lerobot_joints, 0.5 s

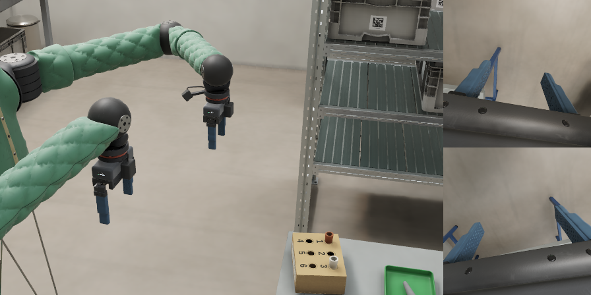R joints 96 54 -78 124 -77 102 -108, 608 -204 280, 0 0 -100, 0 100 0, 110. L joints 92 58 -83 116 95 -97 58, 690 282 210, 1 0 -100, 0 100 0, 79. Torso joints 635. Camera 1156 -1244 1058, -25 84 -48, 96 29 1
{"right_j1.pos": 96.3, "right_j2.pos": 53.8, "right_j3.pos": -77.7, "right_j4.pos": 124.4, "right_j5.pos": -77.3, "right_j6.pos": 102.0, "right_j7.pos": -107.6, "right_grip.pos": 100, "left_j1.pos": 92.4, "left_j2.pos": 58.1, "left_j3.pos": -82.6, "left_j4.pos": 115.9, "left_j5.pos": 94.6, "left_j6.pos": -97.4, "left_j7.pos": 58.2, "left_grip.pos": 71, "t1.pos": 634.9}

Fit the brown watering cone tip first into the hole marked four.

{"right_j1.pos": 96.5, "right_j2.pos": 53.7, "right_j3.pos": -77.6, "right_j4.pos": 124.4, "right_j5.pos": -77.0, "right_j6.pos": 102.2, "right_j7.pos": -107.6, "right_grip.pos": 100, "left_j1.pos": 91.7, "left_j2.pos": 49.8, "left_j3.pos": -84.2, "left_j4.pos": 107.3, "left_j5.pos": 88.0, "left_j6.pos": -92.9, "left_j7.pos": 56.1, "left_grip.pos": 46, "t1.pos": 631.4}
